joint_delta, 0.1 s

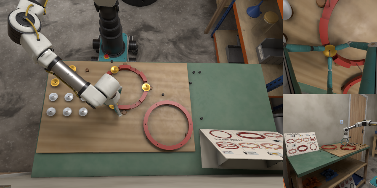R joints 107 9 -119 69 -70 69 143, 611 59 6, 0 0 -100, -1 100 1, 35, tips 0 -23 166, 21 12 168, -21 12 167. Torso joints 256. Base. Camera 898 151 1020, -33 5 -94, 0 100 6

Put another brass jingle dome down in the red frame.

R498500499499499498500499
